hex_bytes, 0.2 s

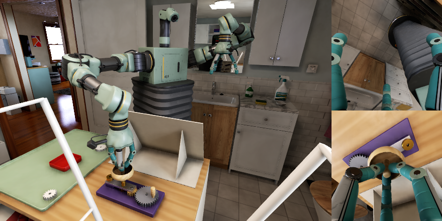R -146 397 519, 0 100 0, -13 0 99, 9, tips 0 -12 146, 11 6 146, -11 6 146. L 306 121 991, 0 100 0, -78 0 -63, 142, tips 0 82 147, 71 -41 147, -71 -41 147. Base. Camera 526, 1 34 94, 100 -2 0

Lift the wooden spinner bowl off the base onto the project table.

83C7F58017FE7FF87FFFF800800800800800800800800800800800800800800800000800800800800800800800800800800800800
